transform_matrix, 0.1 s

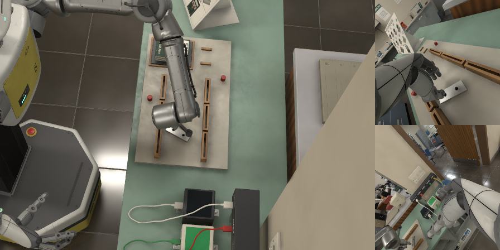R 388 -430 373, 53 76 -37, 73 -64 -26, 104, tips 9 -10 133, 25 112 135, 7 113 135, -11 113 131. L 611 83 60, -5 1 -100, -25 -97 0, 38, tips 14 -23 134, 26 -77 135, 7 -78 135, -11 -43 71. Base. Camera 719 -833 1799, -4 46 -89, 97 22 7
right matrix: 0.434 0.725 0.535 0.388 0.127 -0.637 0.760 -0.430 0.892 -0.262 -0.369 0.373; gripper: 0.104; thumb: 0.009 -0.010 0.133; index: 0.025 0.112 0.135; middle: 0.007 0.113 0.135; ring: -0.011 0.113 0.131
left matrix: 0.966 -0.253 -0.050 0.611 -0.253 -0.967 0.010 0.083 -0.051 0.003 -0.999 0.060; gripper: 0.038; thumb: 0.014 -0.023 0.134; index: 0.026 -0.077 0.135; middle: 0.007 -0.078 0.135; ring: -0.011 -0.043 0.071
base: 0.000 0.000 0.000

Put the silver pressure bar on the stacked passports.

right matrix: 0.434 0.725 0.534 0.388 0.128 -0.637 0.761 -0.431 0.892 -0.262 -0.369 0.373
left matrix: 0.959 -0.284 -0.006 0.615 -0.284 -0.959 0.005 0.060 -0.007 -0.003 -1.000 0.057; gripper: 0.039; index: 0.025 -0.078 0.135; ring: -0.011 -0.043 0.072
